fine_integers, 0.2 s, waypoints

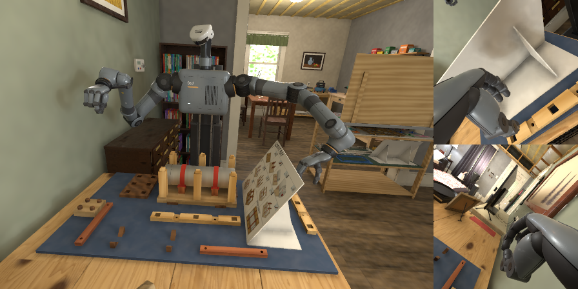R 539 -361 1125, 42 4 -91, 90 8 42, 0, tips 16 40 107, 24 51 108, 6 44 69, -13 41 61. L 517 502 893, 15 0 -99, -3 100 0, 49, tips 17 -14 123, 26 -79 125, 6 -79 125, -15 -79 121. Base. Camera 1332 159 1322, -94 -5 -34, -7 100 5
53926,-36055,112505,18970,20789,4547,0,1617,3996,10701,2428,5082,10821,560,4351,6888,-1333,4145,6108,51693,50169,89261,-406,29909,-16,4855,1720,-1399,12346,2645,-7890,12520,560,-7917,12486,-1547,-7904,12061,0,0,0

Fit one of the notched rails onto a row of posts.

53924,-36070,112491,18972,20789,4545,0,1671,4115,10651,2428,4890,10741,560,4347,6894,-1342,4136,6077,51676,50083,85745,-422,29882,18,4887,1725,-1370,12348,2628,-7911,12521,560,-7924,12483,-1530,-7923,12064,4,1,4
